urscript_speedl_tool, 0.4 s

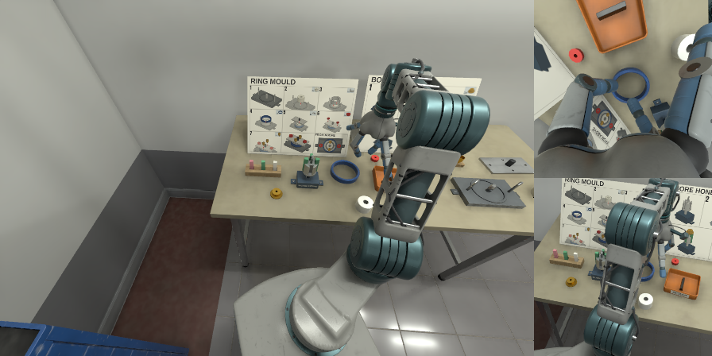R 350 535 572, 0 100 0, -97 0 -26, 29, tips 0 -24 157, 124 0 138, 0 24 157, -124 0 138. Camera 654, 0 77 64, 100 0 0

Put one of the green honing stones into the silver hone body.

speedl(in_tool([-0.117, 0.230, -0.067, 0.00, -0.01, -0.89]), a=5)
rq_move(209)
set_thumb([0.000, 0.000, 0.000])
set_index([0.000, 0.000, 0.000])
set_middle([0.000, 0.000, 0.000])
set_ring([0.000, 0.000, 0.000])
